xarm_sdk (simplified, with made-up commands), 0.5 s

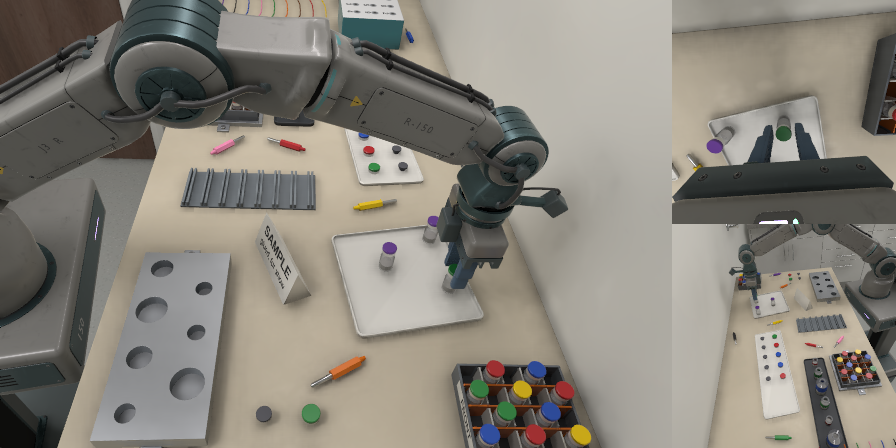R 707 -118 50, 0 0 -100, -17 -99 -1, 30. Camera 403 -495 587, 20 66 -72, 97 -22 7
arm.set_servo_cartesian([707.1, -117.7, 50.0, -179.7, -0.1, -9.6])
arm.set_gripper_position(234)

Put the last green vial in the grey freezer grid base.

arm.set_servo_cartesian([707.3, -117.3, 49.9, -179.7, -0.2, -9.6])
arm.set_gripper_position(134)
